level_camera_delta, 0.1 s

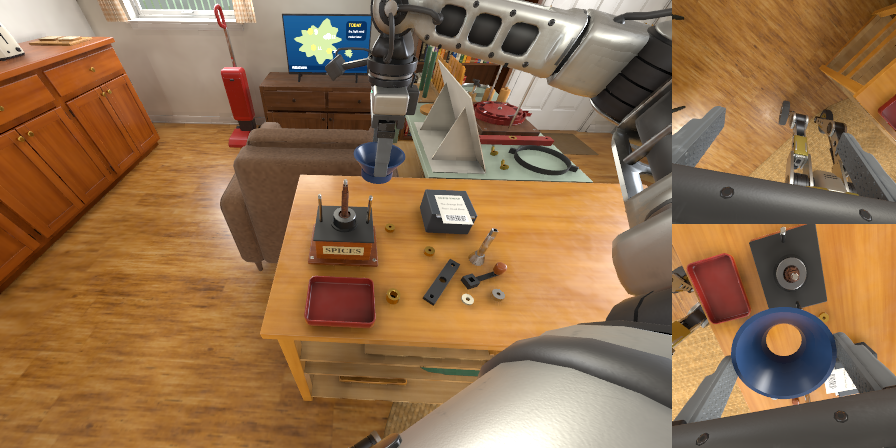R 79 246 421, 0 100 0, 8 0 100, 93. L -426 122 127, 0 100 0, 89 0 45, 110. Base. Head -27 46. Camera 548, 0 72 70, 100 0 0

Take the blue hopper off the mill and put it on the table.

R555515468500503500492 L500500500500500500500 B500500500
